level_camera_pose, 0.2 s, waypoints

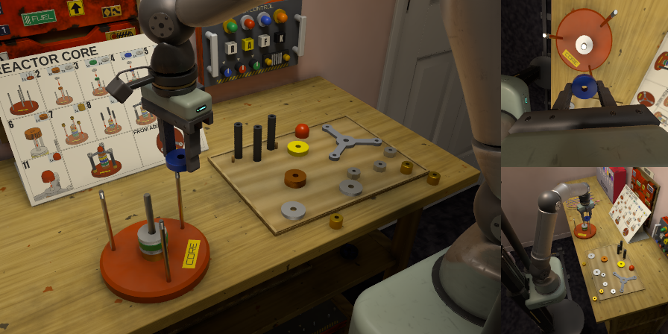R -107 431 637, 0 100 0, -73 0 69, 47. Base. Camera 1479, 1 58 82, 100 -1 0
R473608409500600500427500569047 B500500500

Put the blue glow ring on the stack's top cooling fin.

R465609401500600500427500569036
